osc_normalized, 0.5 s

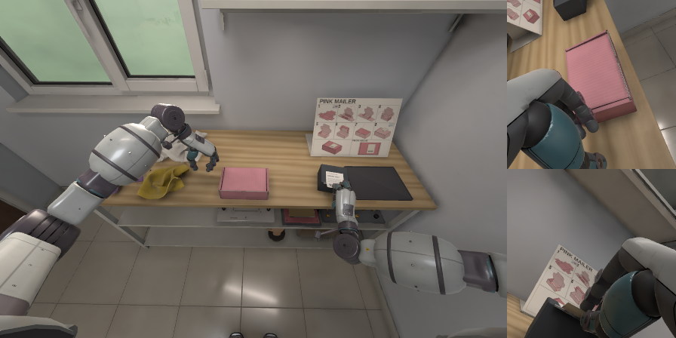R 596 -340 853, 85 -17 -50, 49 -10 87, 0, tips 22 48 152, 30 64 154, 6 65 155. L 660 230 906, -6 23 -97, -22 95 24, 32, tips 22 -32 154, 30 -84 155, 6 -85 154. Base. Head 1 50. Camera 144 1 1514, 64 1 -77, 2 -100 0

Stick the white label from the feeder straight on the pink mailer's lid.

[-0.265, 0.099, 0.343, -0.001, -0.011, -0.002, 1.00, 0.000, 0.000, 0.000, 0.000, 0.000, 0.000, 0.004, -0.011, -0.005, 0.000, 0.000, 0.000, 0.000, 0.000, 0.000, 0.46, 0.000, 0.000, 0.000, 0.000, 0.000, 0.000, 0.000, 0.000, 0.000, 0.000, 0.000, 0.000, 0.000, 0.000]
